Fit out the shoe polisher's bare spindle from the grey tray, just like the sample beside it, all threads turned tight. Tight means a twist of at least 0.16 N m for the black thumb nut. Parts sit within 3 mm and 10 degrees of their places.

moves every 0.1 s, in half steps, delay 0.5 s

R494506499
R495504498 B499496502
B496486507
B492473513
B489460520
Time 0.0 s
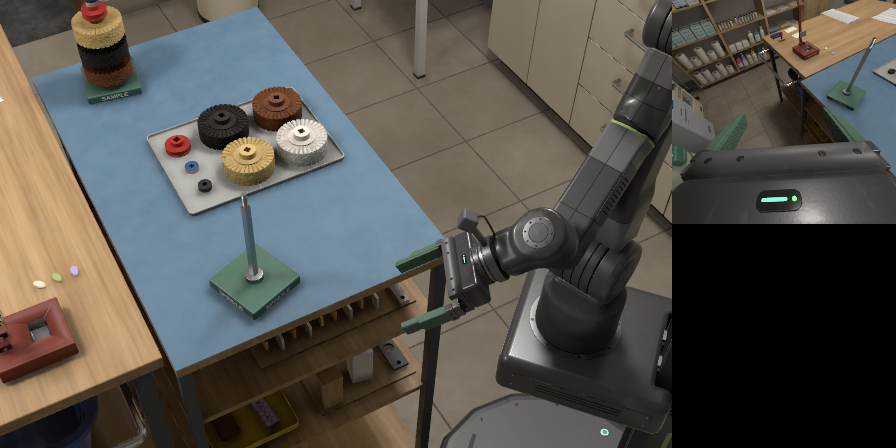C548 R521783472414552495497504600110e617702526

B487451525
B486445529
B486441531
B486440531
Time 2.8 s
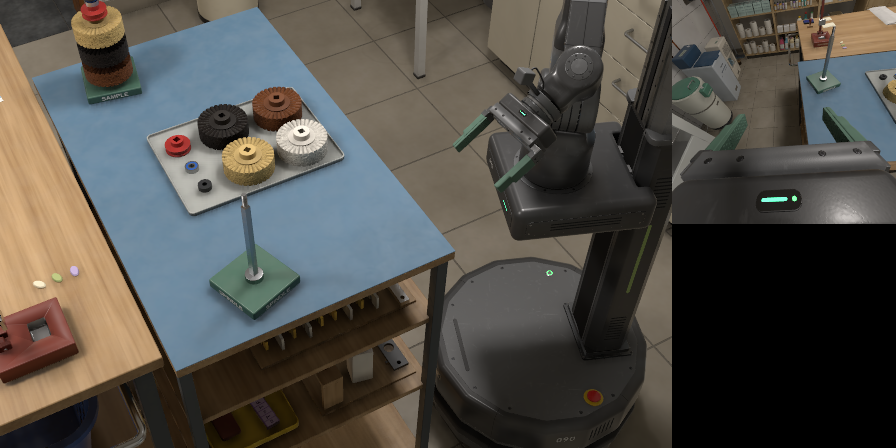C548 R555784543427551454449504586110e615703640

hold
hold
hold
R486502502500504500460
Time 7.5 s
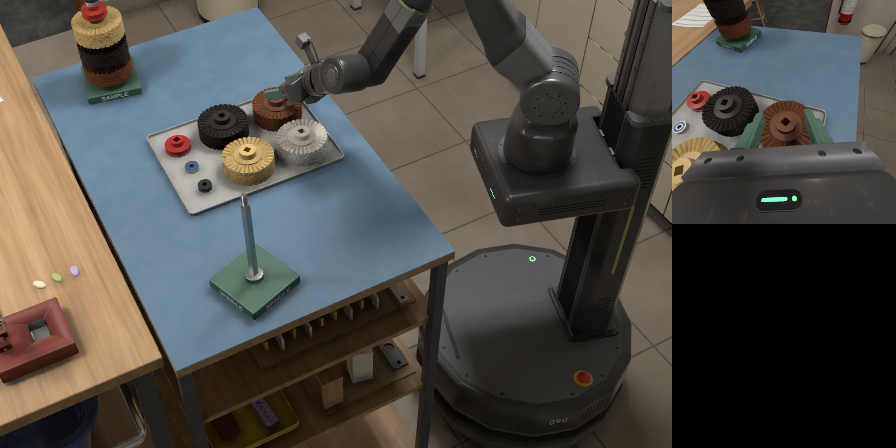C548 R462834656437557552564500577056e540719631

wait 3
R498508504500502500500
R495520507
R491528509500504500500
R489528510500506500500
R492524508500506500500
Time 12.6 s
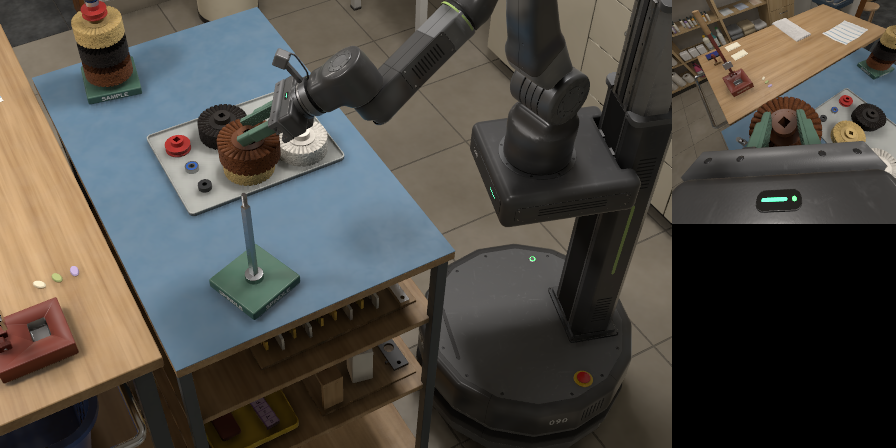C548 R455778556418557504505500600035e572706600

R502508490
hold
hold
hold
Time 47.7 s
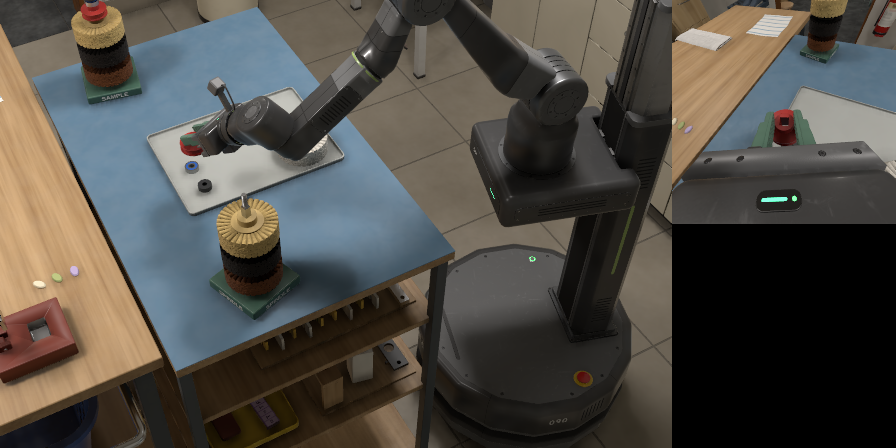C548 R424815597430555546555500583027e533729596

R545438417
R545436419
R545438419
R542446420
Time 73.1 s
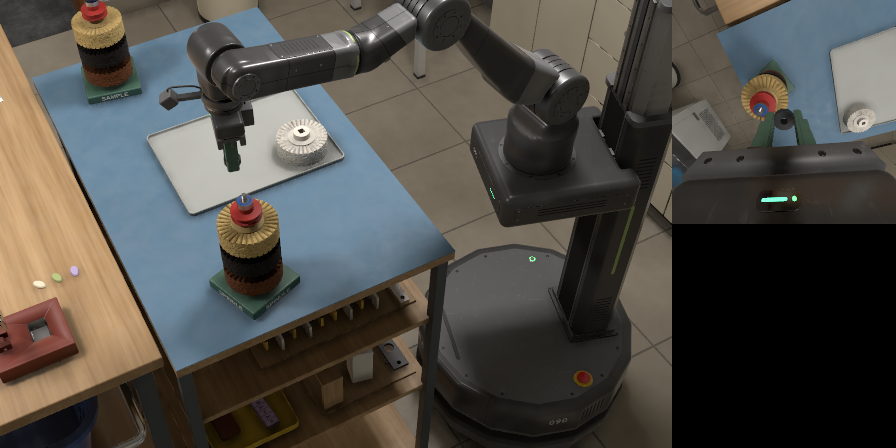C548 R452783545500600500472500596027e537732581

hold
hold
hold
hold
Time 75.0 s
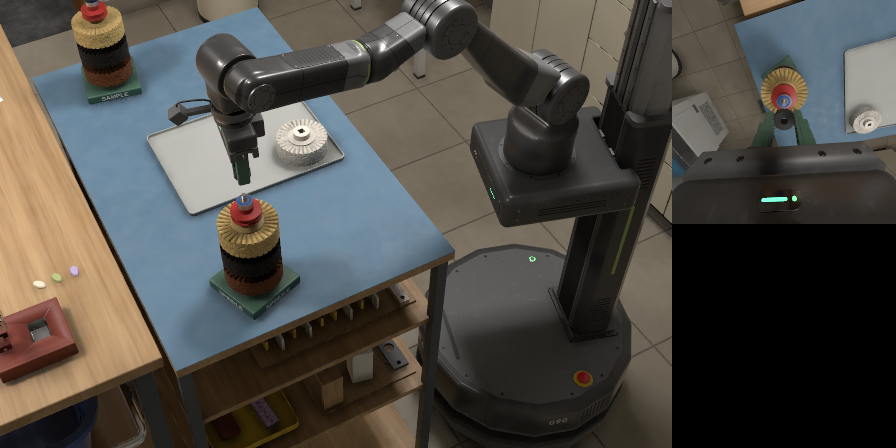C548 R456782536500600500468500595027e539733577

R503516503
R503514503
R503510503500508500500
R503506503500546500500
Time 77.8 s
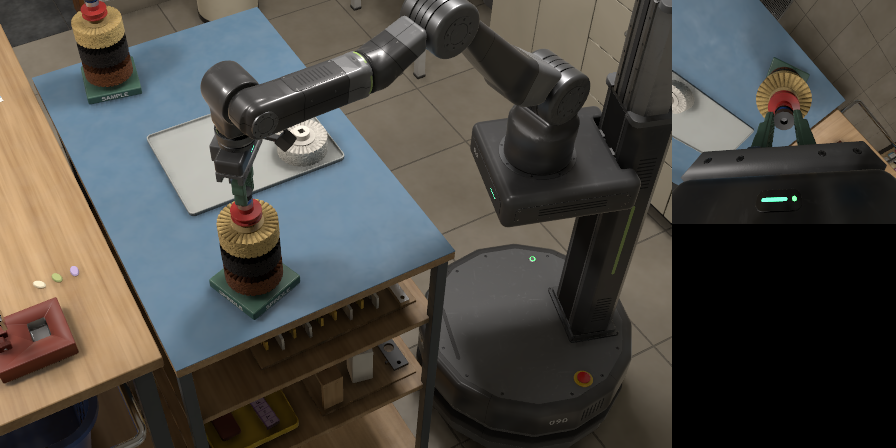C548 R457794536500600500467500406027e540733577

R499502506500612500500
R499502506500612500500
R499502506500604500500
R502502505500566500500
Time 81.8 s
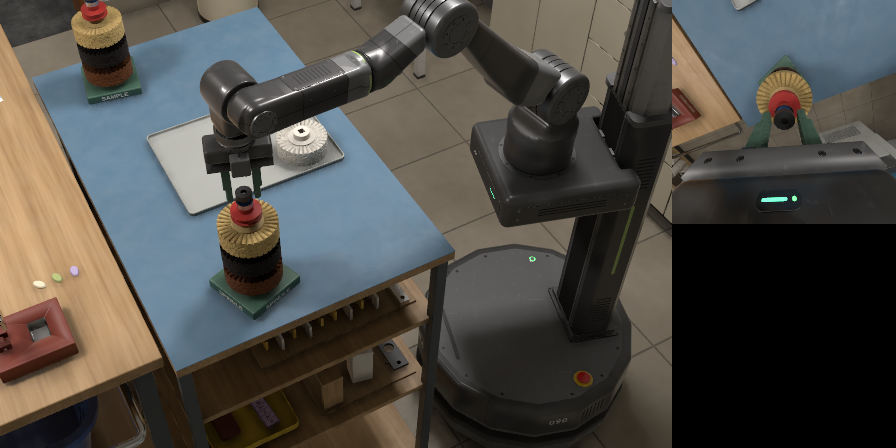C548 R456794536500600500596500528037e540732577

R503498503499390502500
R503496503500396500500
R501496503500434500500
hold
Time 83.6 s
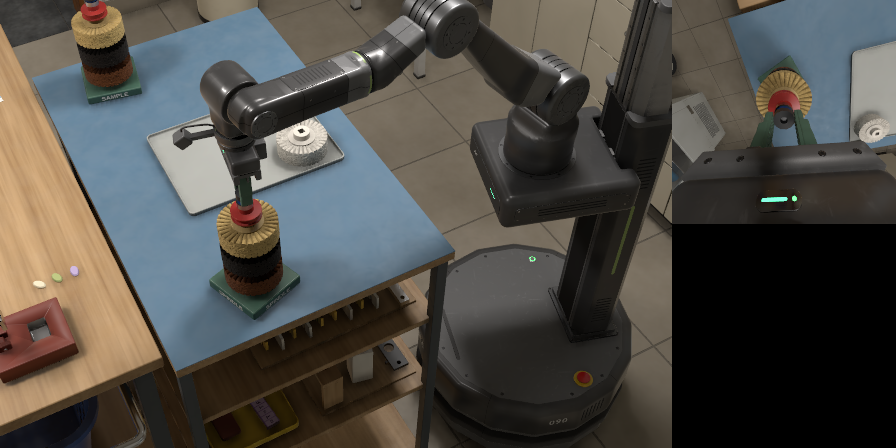C548 R456794536500600500466500594029e540732577

R501498503499612502500
R501498503500612500500
R501498503499610502500
R501498503499610502500
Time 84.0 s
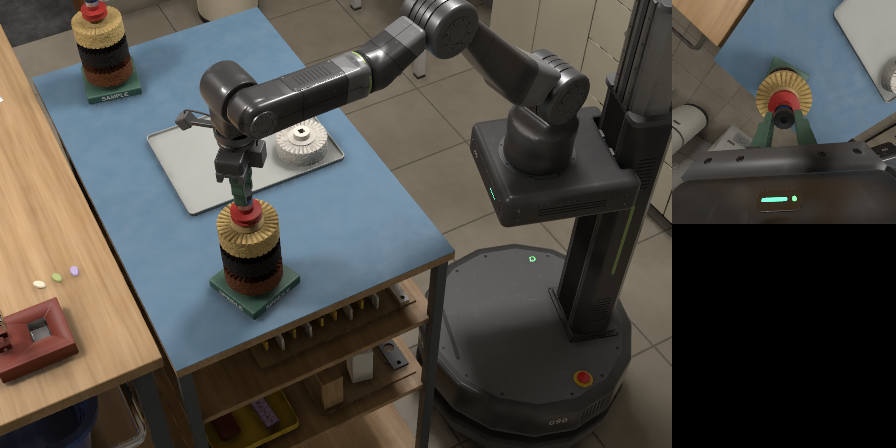C548 R456794536500600500529500596029e540732577

R501498503499610502500
R501498503499610502500
R499498502499612502500
R499498502499612502500
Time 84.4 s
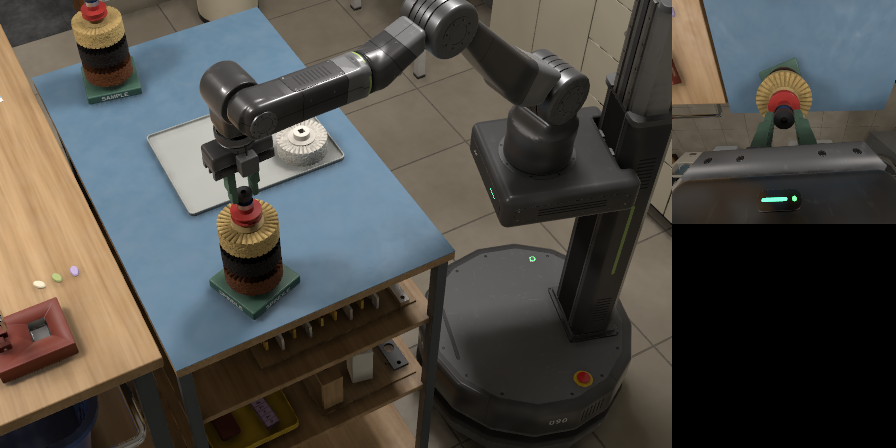C548 R456794536500600500590500544029e539733577

R499498502499610502500
R499498502499610502500
R499498502499612502500
R499498502499612502500
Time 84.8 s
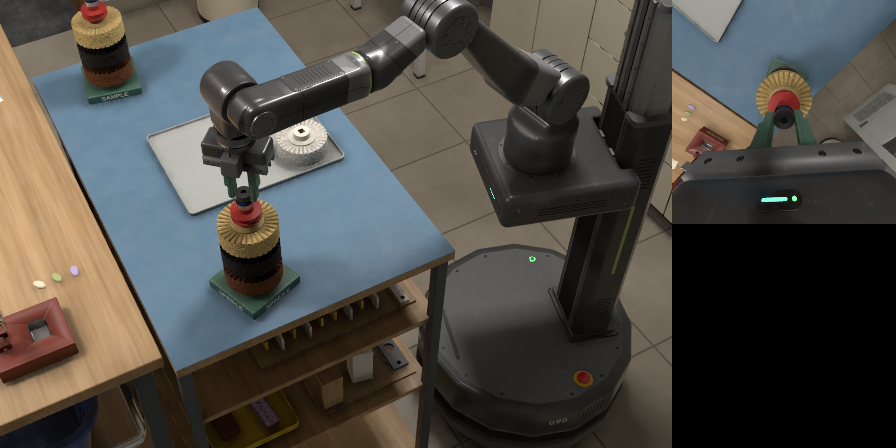C548 R456794536500600500597500474029e540732577

R498498504500610500500
R498498504502610501500
R498498504502610501500
R500498504501610503500
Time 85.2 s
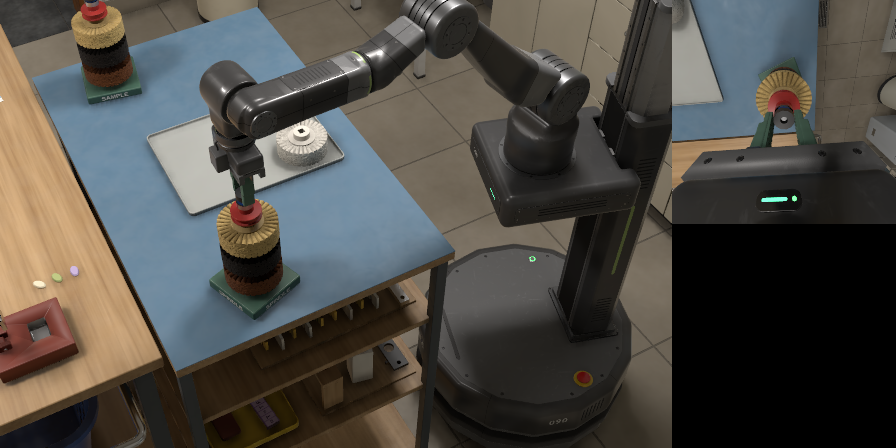C548 R456794536500600500537500407029e539732577

R500498504501612503500
R500498504500612500500
R500498504500610500500
R500498504500610500500
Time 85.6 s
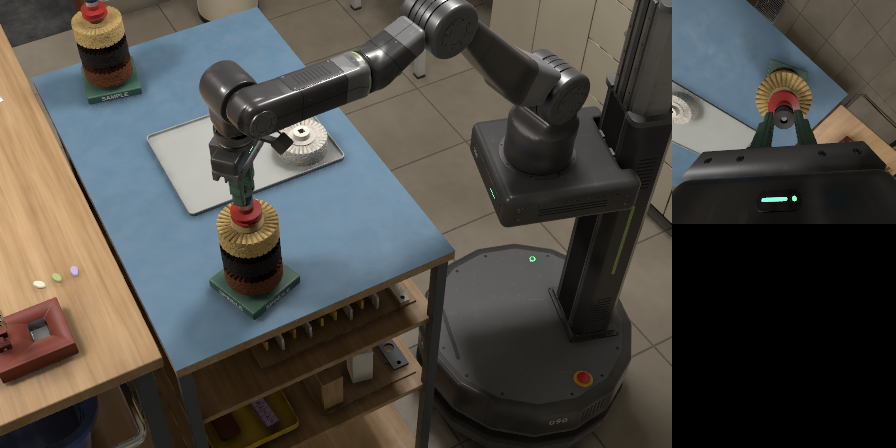C548 R456795536501600500457500410029e539733577

R500498504500612500500
R500498504502612501500
R500498504500586500500
R500498504500542500500
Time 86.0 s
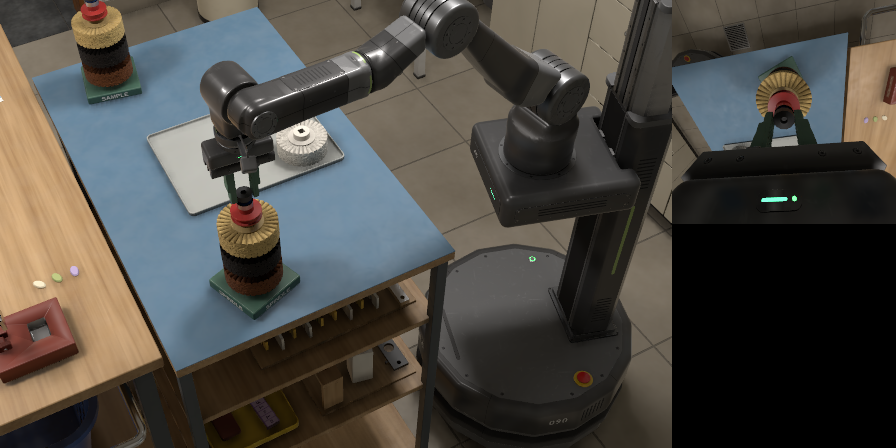C548 R456795536500600500405500470029e540732577

hold
hold
R500498504500500500510
R500498504500500500508
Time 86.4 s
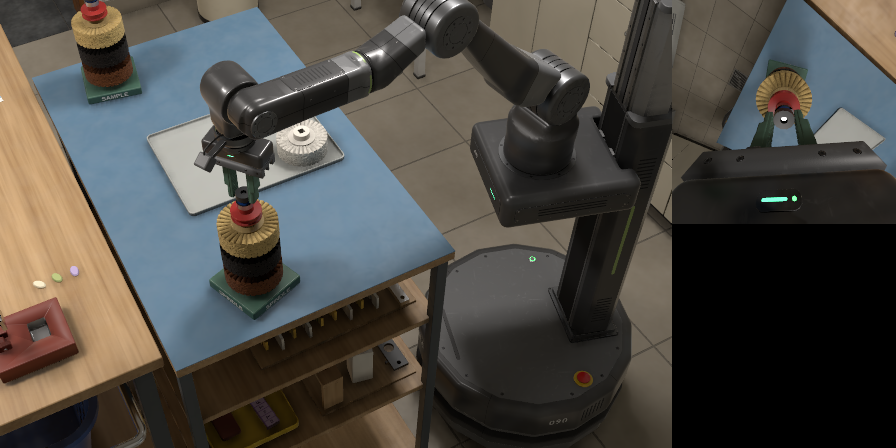C548 R456795536500600500409500540029e540732577

hold
hold
R504498502500492500500
R504498502500454500500
R502498501500412500500
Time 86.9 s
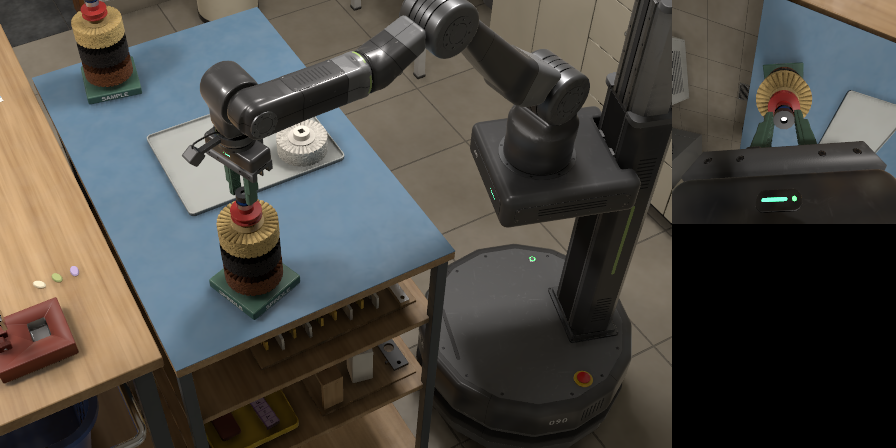C548 R456795536500600500424500565029e540732577

R501498503500392500500
R501498503500390500500
R503498503500390500500
R504498502500390500500
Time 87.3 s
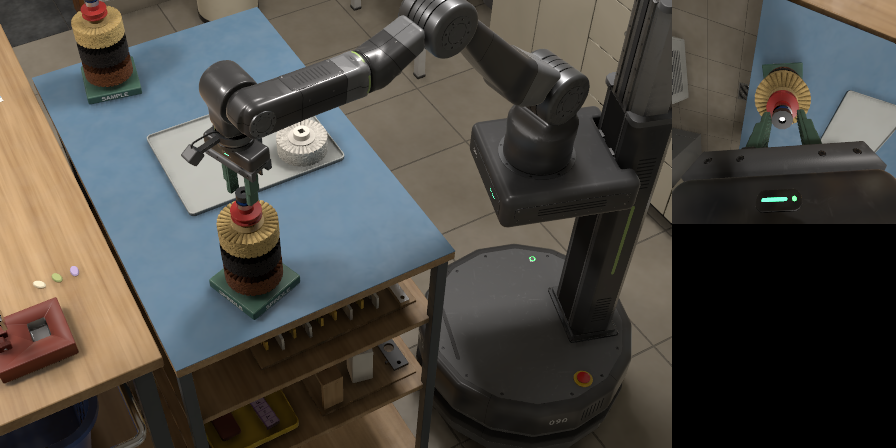C548 R456795536500600500423500564037e539732577

R504498502500390500500
R501498503500388500500
R501498503500388500500
R501498503500390500500
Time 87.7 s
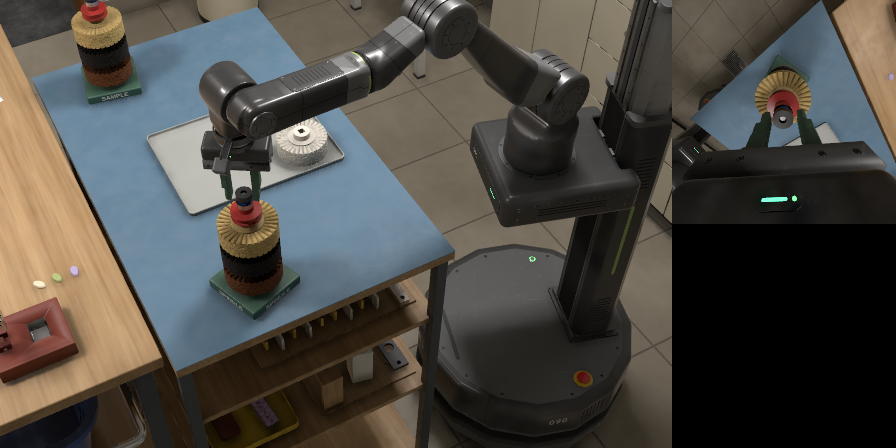C548 R456795536500600500400500497037e539733577

R501496503500390500500
R503496503500390500500
R503498503500390500500
R501498503500390500500
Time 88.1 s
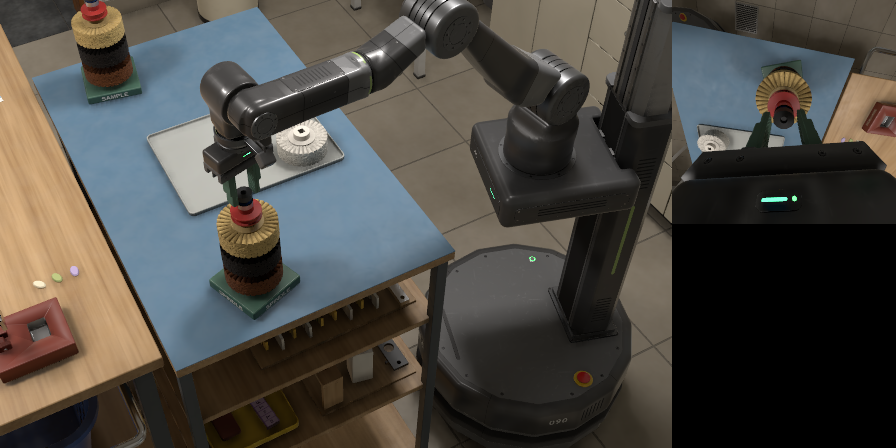C548 R456795536500600500435500424037e540732577

R501498503500390500500
R501498503500388500500
R503498503500388500500
R503498503500390500500
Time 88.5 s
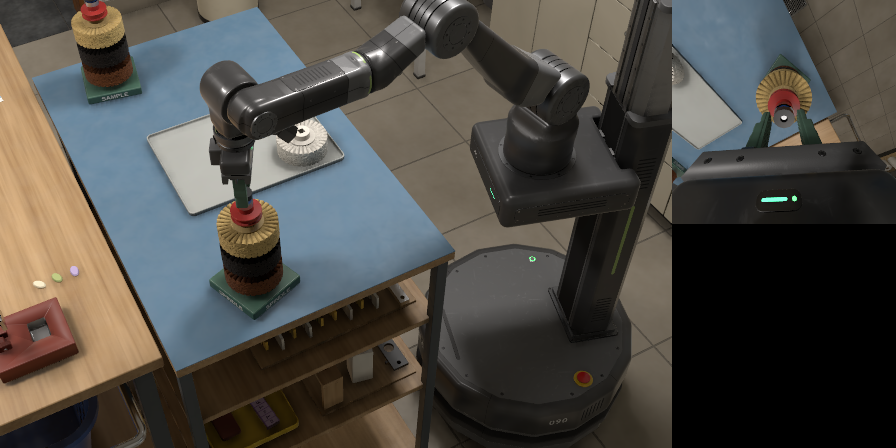C548 R456794536500600500511500401037e540732577

R502498501500390500500
R502498501500390500500
R501498503500390500500
R503498503500390500500
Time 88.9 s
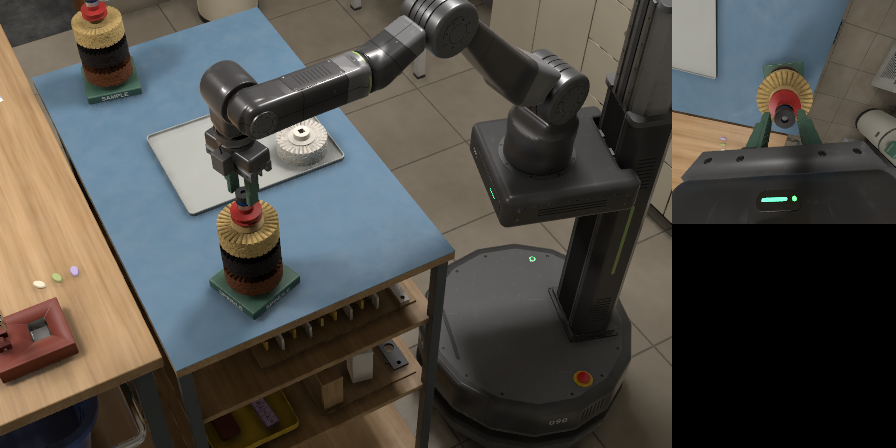C548 R456794536500600500580500440037e540732577

R503498503500388500500
R502498501500388500500
R501498503500390500500
R501498503499390502500
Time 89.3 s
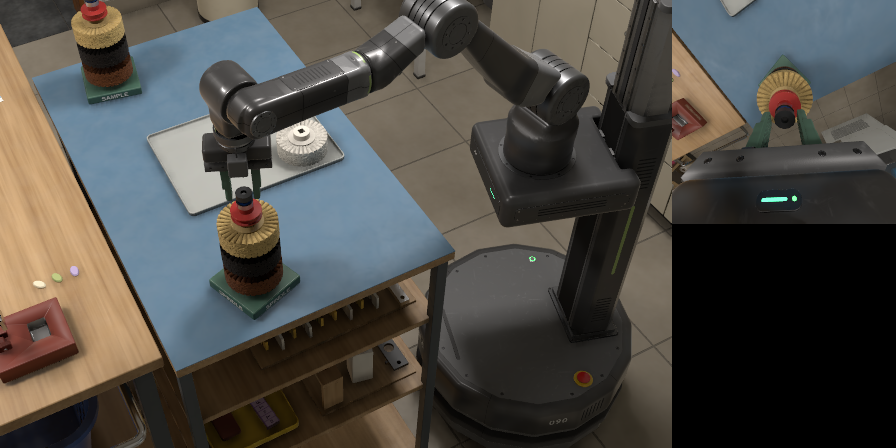C548 R456794536500600500598500518037e539732577

R503498503499390502500
R503496503500396500500
R501496503500434500500
R501498503
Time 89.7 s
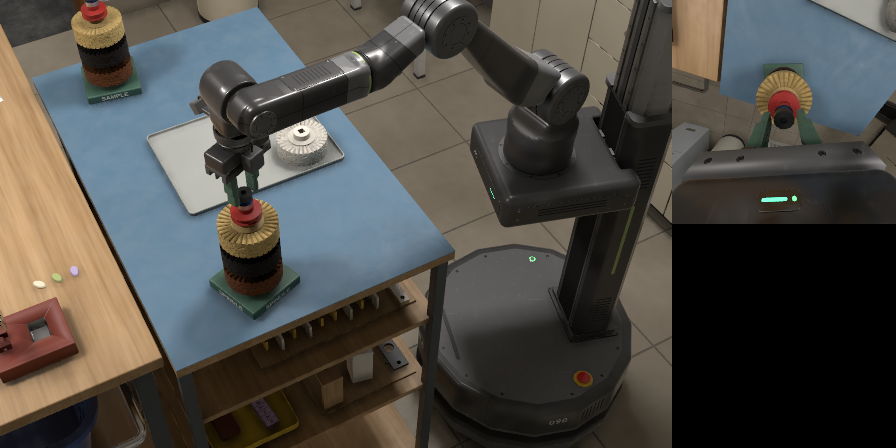C548 R456794536500600500553500585037e539733577

hold
hold
R502498501500500500463
hold
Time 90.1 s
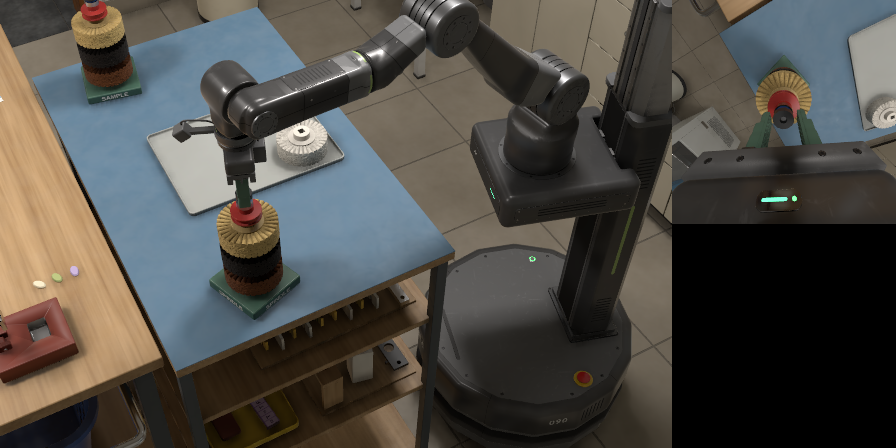C548 R456794536500600500485500599037e540732577

hold
hold
hold
hold
R503498503500508500500
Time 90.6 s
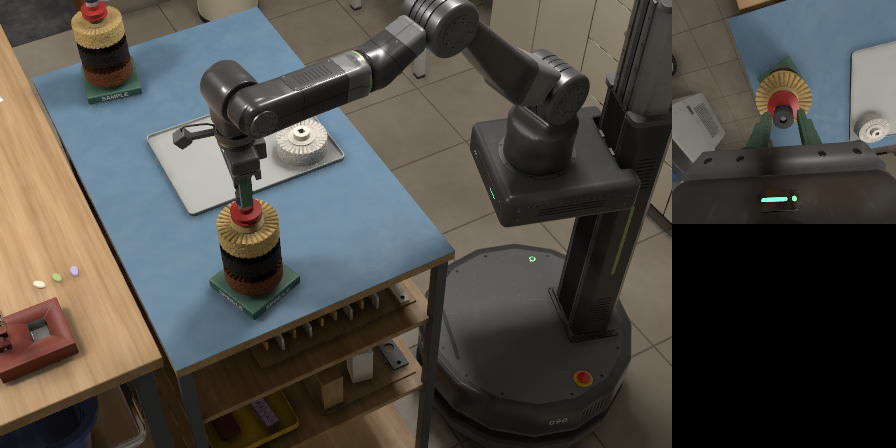C548 R456794536500600500467500594037e540732577

R503498503500546500500
R501498503500586500500
R501498503500606500500
R501498503500610500500
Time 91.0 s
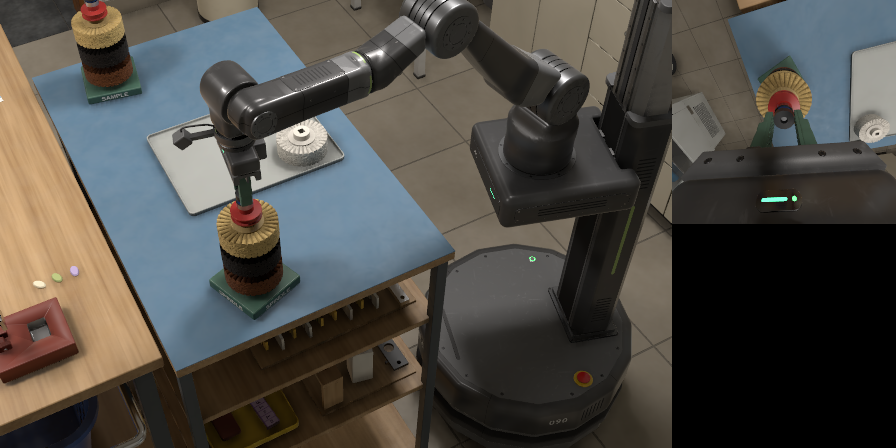C548 R456794536500600500466500594028e540732577

R501498503500612500500
R501498503499612502500
R501498503499610502500
R501498503500610500500
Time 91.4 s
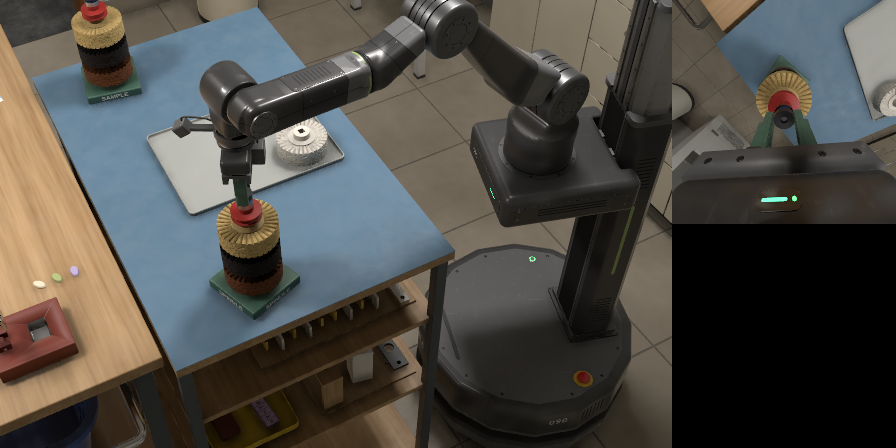C548 R456794536500600500509500600028e540732577

R501498503500610500500
R501498503499610502500
R501498503499612502500
R499498502500612500500
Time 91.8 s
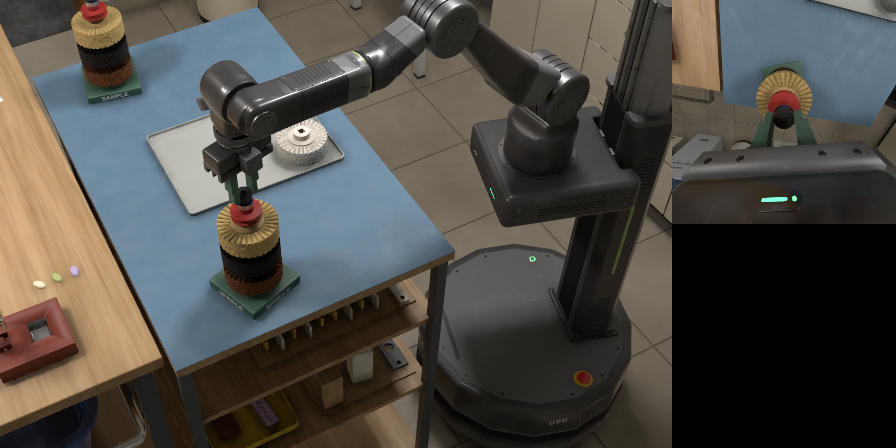C548 R456794536500600500573500569028e540732577

R499498502500610500500
R499498502499610502500
R499498502499612502500
R499498502499612502500
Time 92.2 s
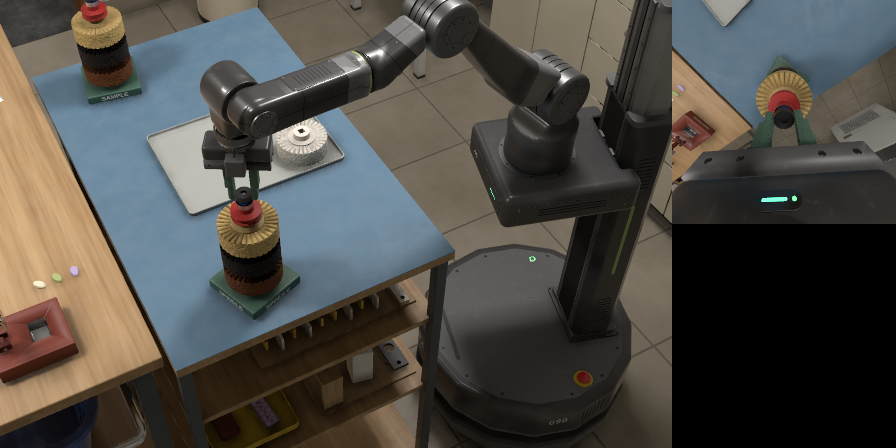C548 R456794536500600500599500484028e540732577

R499498502499610502500
R498498504499610502500
R498498504499610502500
R498498504502612501500
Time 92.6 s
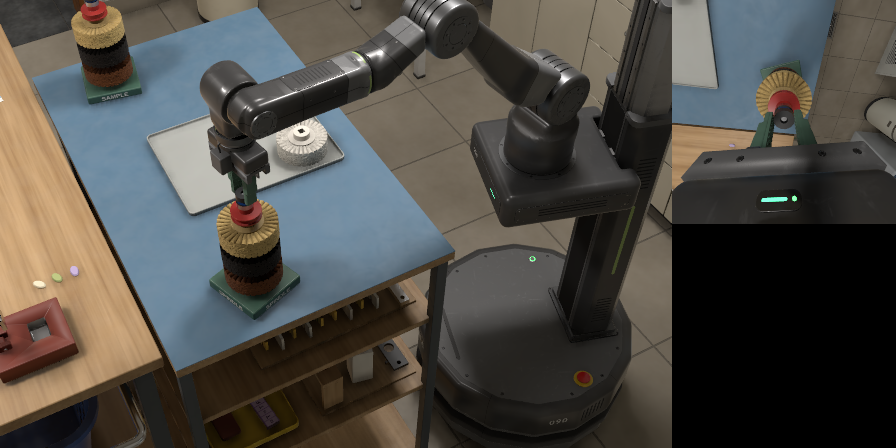C548 R456795536501600500564500423028e539733577

R498498504502612501500
R498498504502610501500
R498498504500610500500
R500498504500610500500
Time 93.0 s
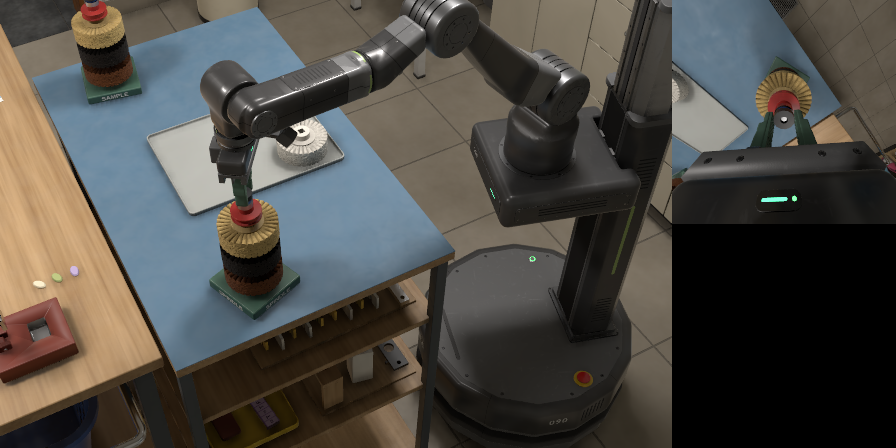C548 R456795536500600499477500403028e540732577

R500498504500612500500
R500498504500612500500
R500498504500610500500
R500498504500602500500
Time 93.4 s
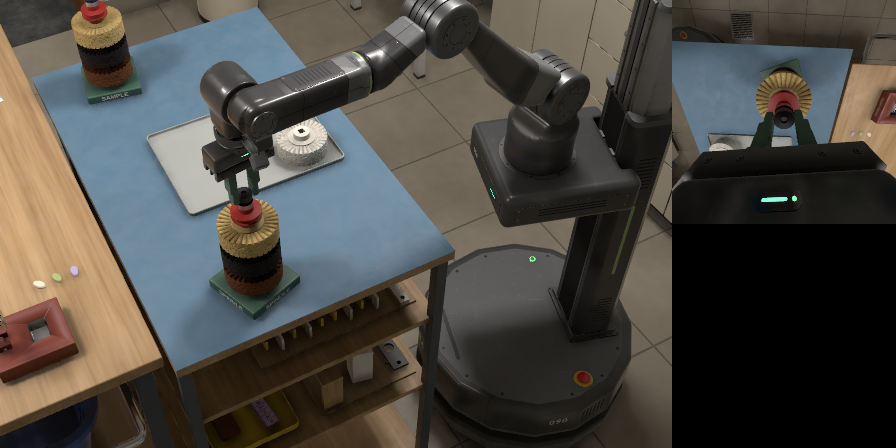C548 R456795536500600500418500442028e539733577

R500498504500566500500
hold
R500498504500504500500
hold
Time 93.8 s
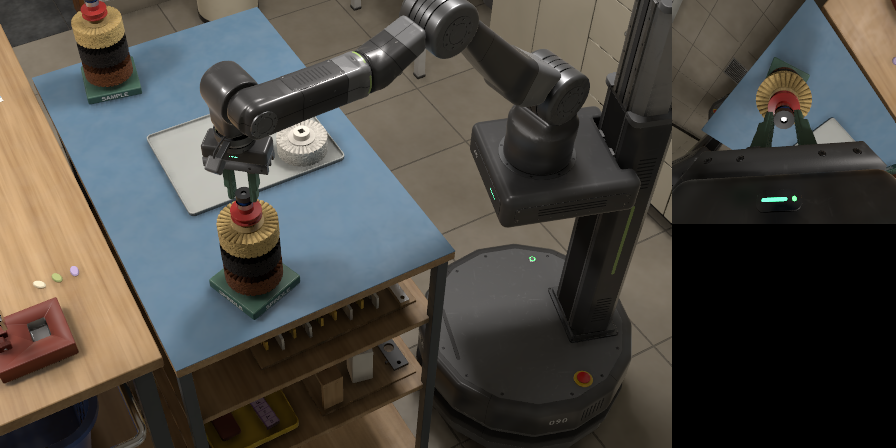C548 R456795536500600500405500531028e540732577

R500498504500500500510
R500498504500500500509
hold
hold
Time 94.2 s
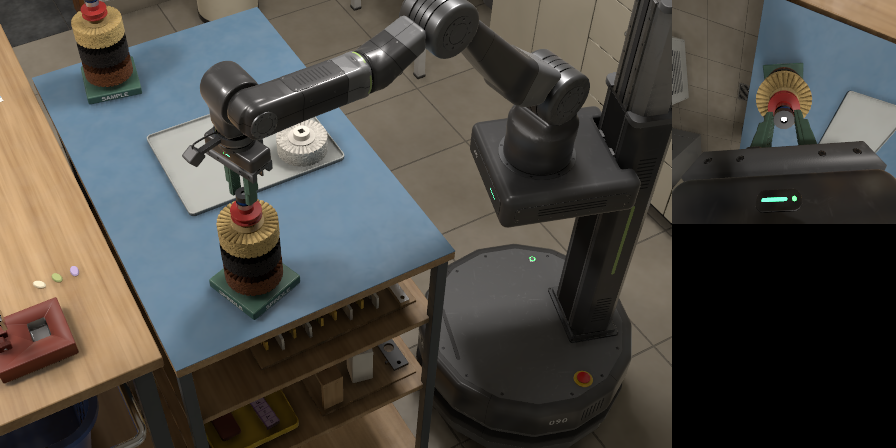C548 R456795536500600500424500565028e540732577

hold
hold
R504498502500490500500
R504498502500454500500
R503498503500414500500
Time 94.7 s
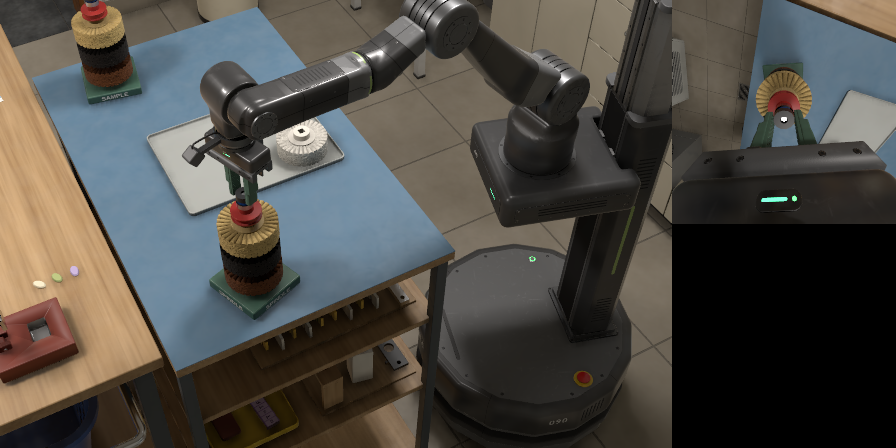C548 R456795536500600500424500565037e540732577

R503498503500394500500
R501498503500390500500
R502498501500388500500
R501498503500388500500
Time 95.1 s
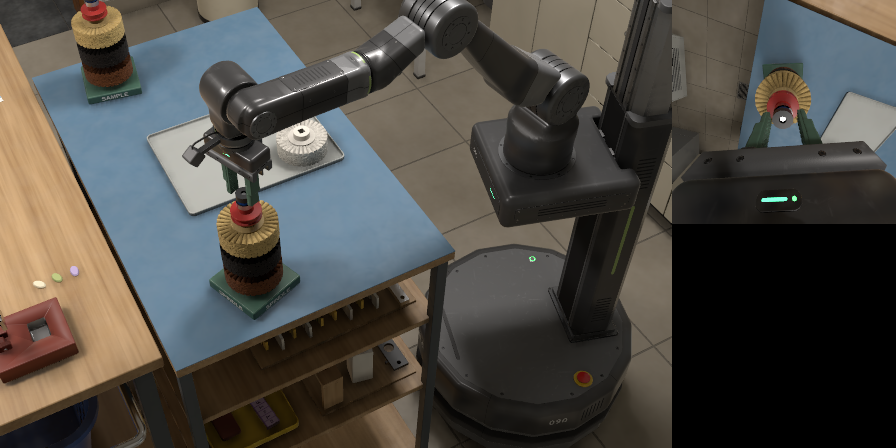C548 R456795536500600500423500563037e539732577

R503496503500390500500
R503496503500390500500
R501498503500390500500
R501498503500390500500
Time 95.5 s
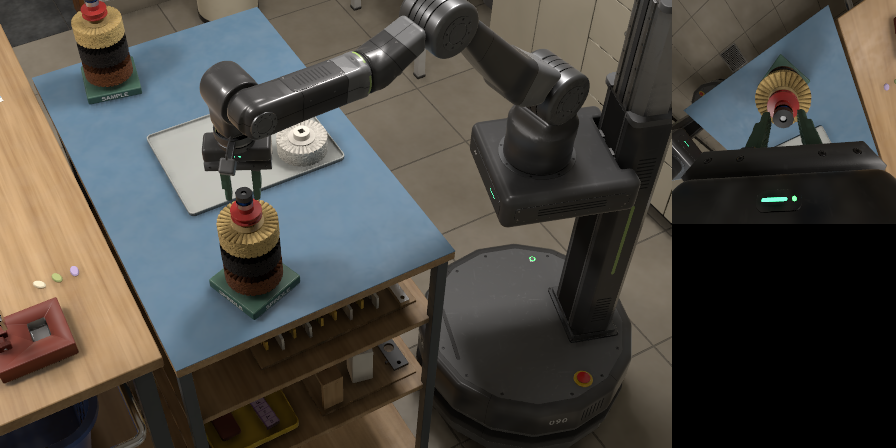C548 R456795536500600500401500487037e540732577

R501498503500388500500
R504498502500388500500
R504498502500390500500
R501498503500390500500
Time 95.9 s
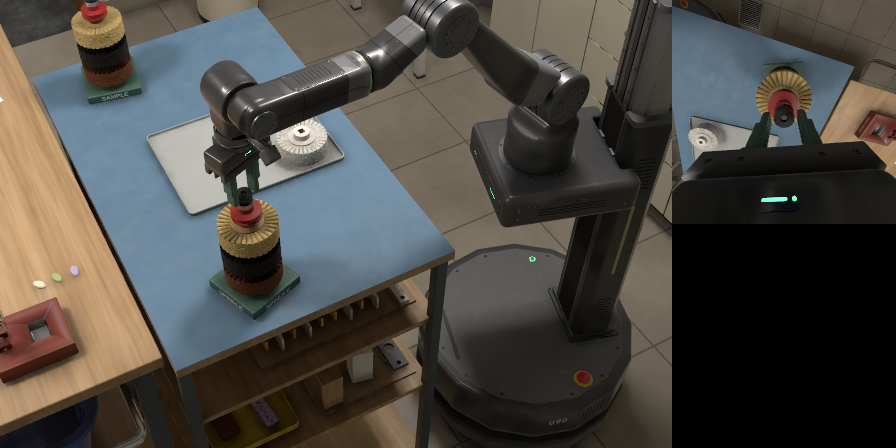C548 R456794536500600500442500418037e540732577

R501498503500390500500
R501498503500390500500
R503498503500390500500
R503498503500388500500
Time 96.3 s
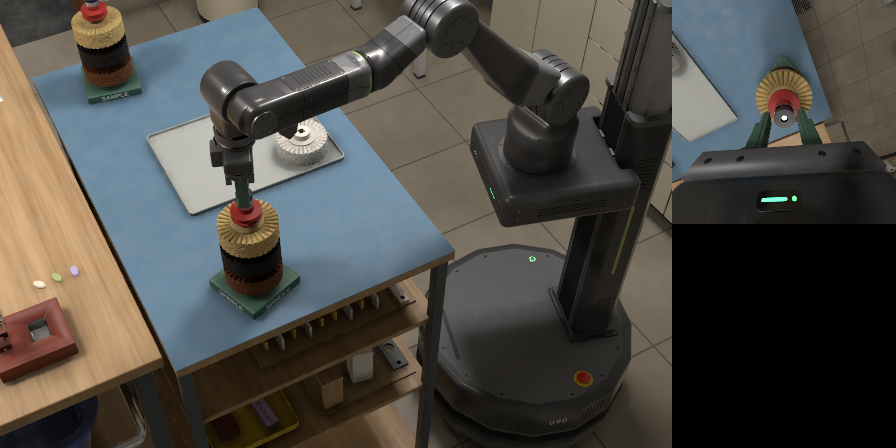C548 R456795536500600500521500402037e540732577

R501498503500388500500
R502498501500390500500
R501498503500390500500
R503498503500390500500
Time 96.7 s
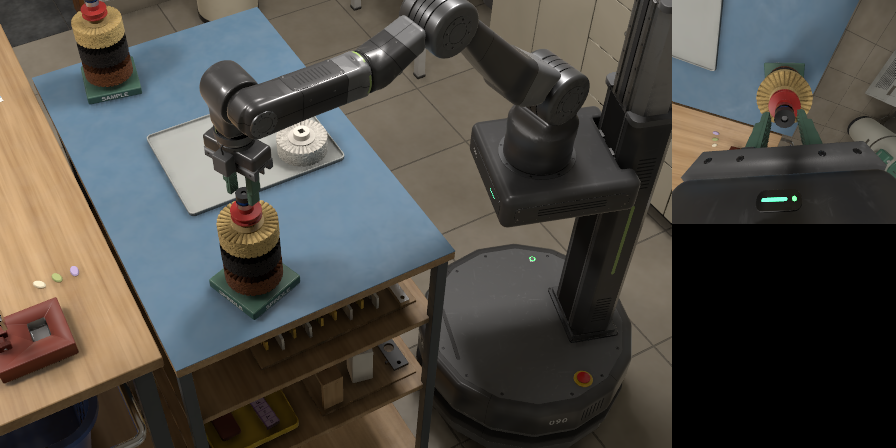C548 R456794536500600500586500449037e540732577

R501498503499390502500
R502498501499390502500
R504496502500388500500
R503496503500388500500
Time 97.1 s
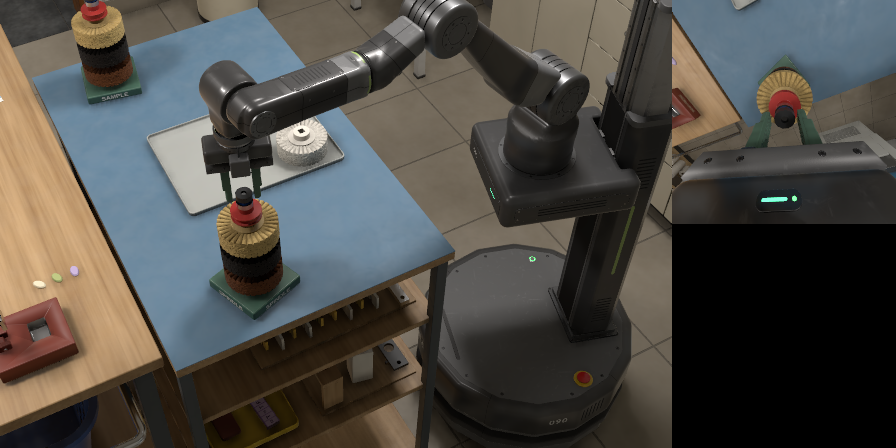C548 R456795536500600500596500528037e539732577

R501498503500390500500
R501498503500398500500
R501498503500436500500
R501498503500476500500
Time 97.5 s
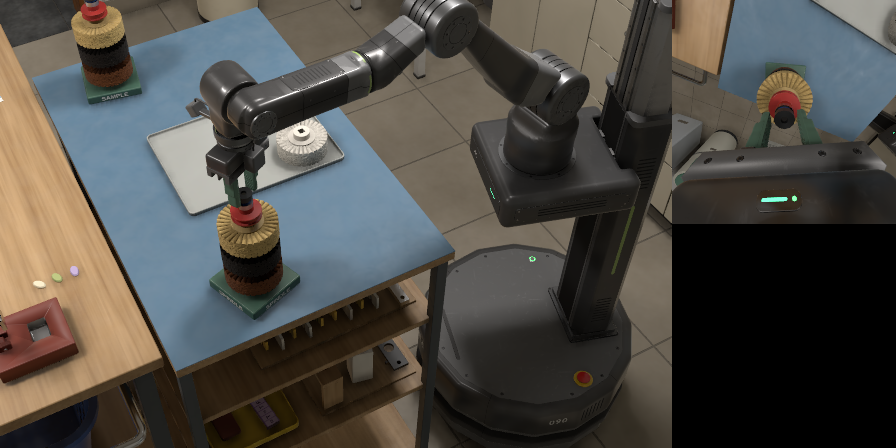C548 R456794536500600500545500589037e540732577

hold
hold
R503498503499500502463
hold
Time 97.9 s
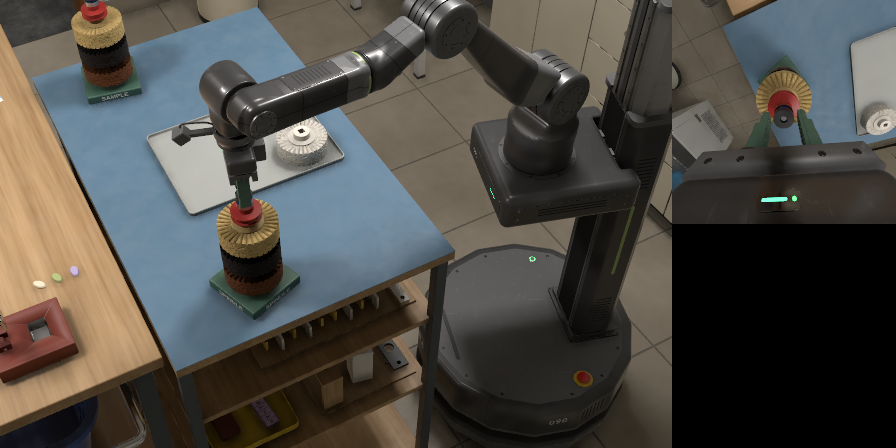C548 R456794536500600500471500596037e539733577

hold
hold
hold
hold
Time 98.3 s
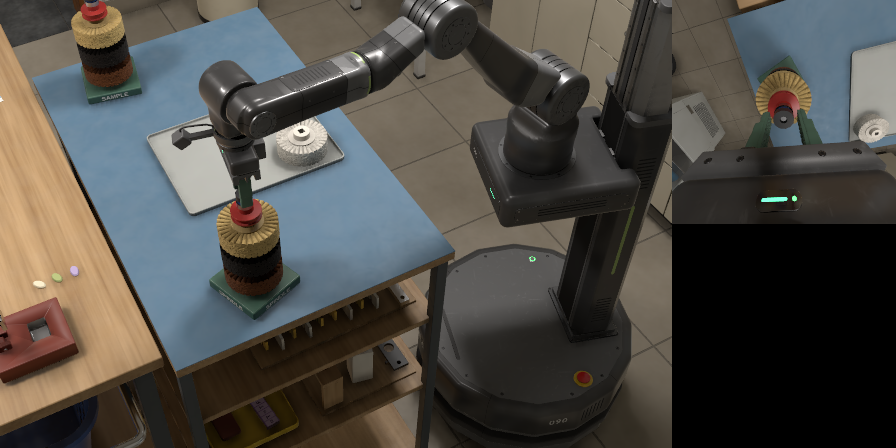C548 R456794536500600500466500594037e539733577

R501498503500508500500
R501498503500546500500
R501498503500588500500
R501498503500606500500
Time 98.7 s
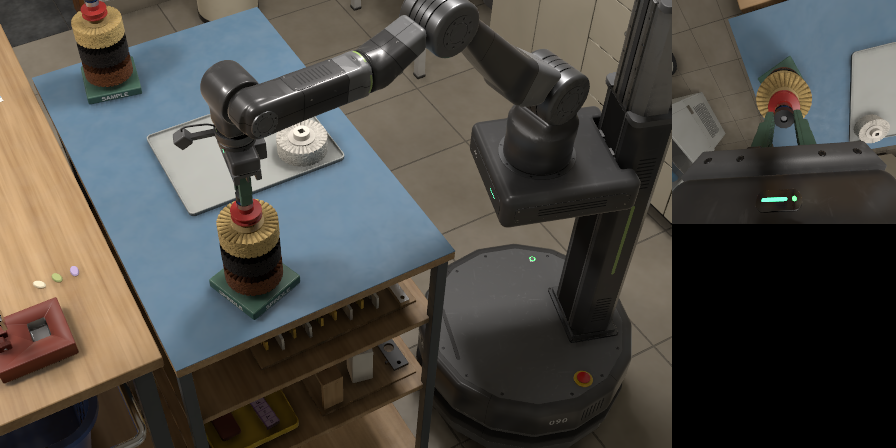C548 R456794536500600500466500594027e540732577

R501498503500610500500
R501498503500612500500
R501498503500610500500
R501498503499610502500
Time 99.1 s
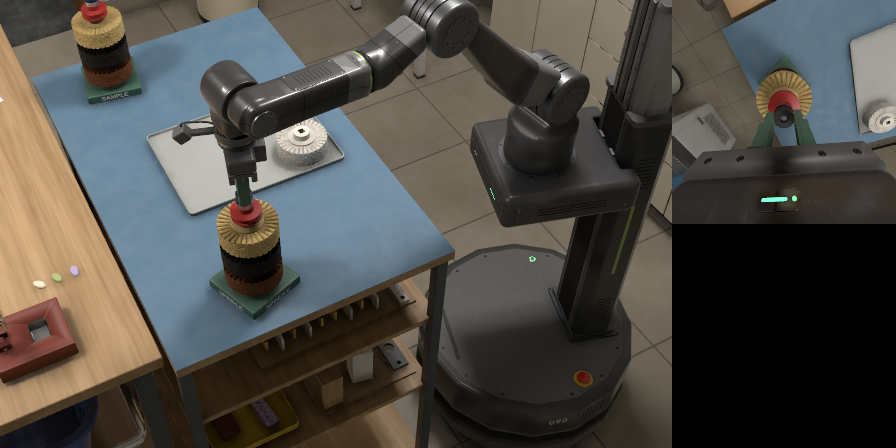C548 R456794536500600500489500599027e540732577

R501498503499612502500
R501498503499612502500
R501498503497610501500
R501498503499610502500
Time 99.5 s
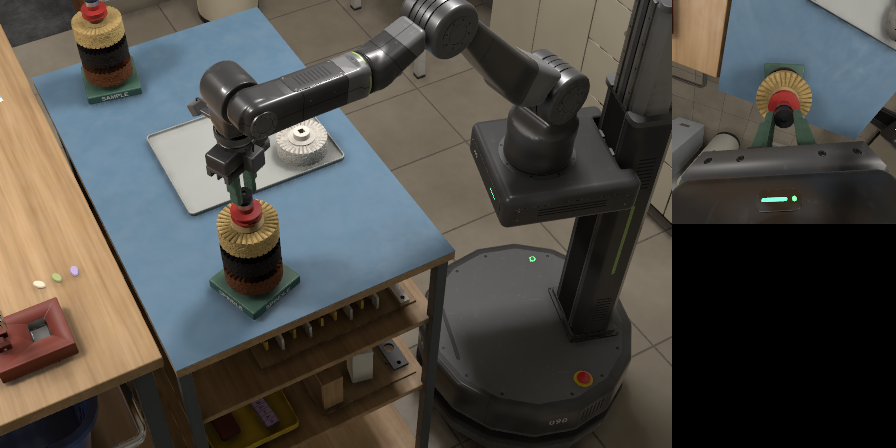C548 R456794536500600501565500576027e540733577

R499498502499610502500
R499498502499610502500
R499498502499612502500
R499498502499612502500
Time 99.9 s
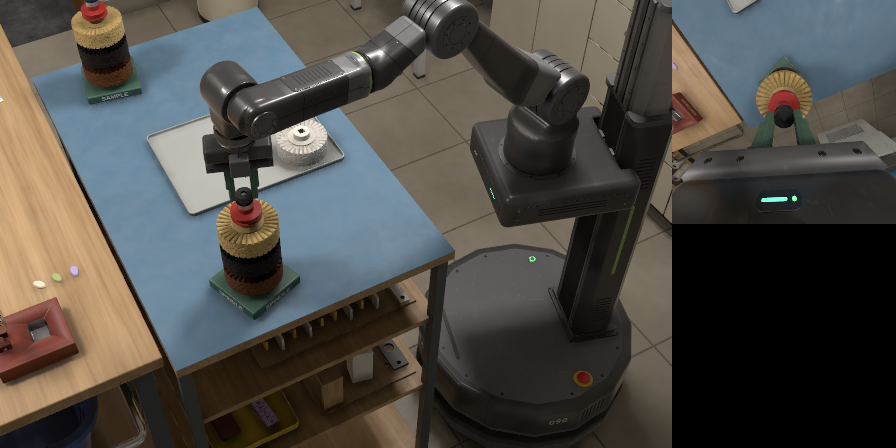C548 R456794536500600501599500514027e540732577

R499498502499610502500
R499498502499610502500
R498498504500612500500
R498498504500612500500
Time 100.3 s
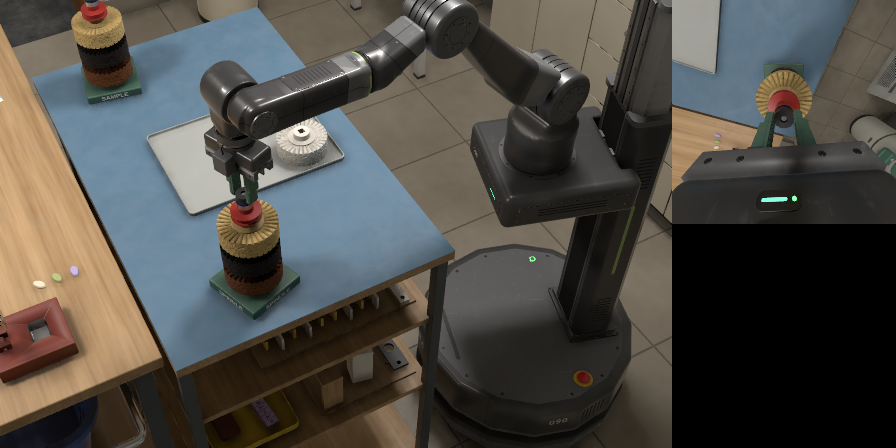C548 R456794536500600500571500430027e539732577

R498498504501610503500
R498498504501610503500
R498498504502610501500
R500498504500612500500
